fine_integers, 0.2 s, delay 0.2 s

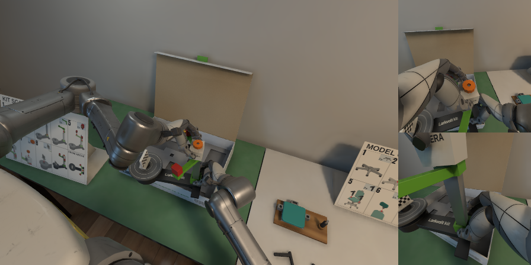R 500 -92 984, -16 65 -75, 97 24 1, 32, tips 15 27 134, 26 75 135, 7 75 135, -11 47 60. L 501 -84 1159, 16 -50 -85, -96 -28 -2, 46, tips 13 -18 134, 26 -79 135, 7 -80 135, -11 -47 60. Base. Camera 105 -278 1678, 64 29 -72, 43 -90 2
50013,-9187,98435,-15382,-19803,-5971,3161,1476,2746,13412,2595,7511,13542,656,7541,13515,-1087,4685,6031,50060,-8410,115946,21956,-16586,6396,4581,1316,-1760,13409,2600,-7942,13538,703,-7980,13500,-1081,-4655,6032,0,0,0

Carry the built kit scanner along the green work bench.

50079,-8925,98823,-15325,-19814,-6046,1700,1676,6645,11812,2335,5405,12852,589,5616,12730,-1086,4622,6041,50152,-8607,115999,21930,-16561,6456,3075,1366,-4562,12761,2410,-6543,13239,691,-6683,13200,-1079,-4586,6066,-6478,-7721,-435
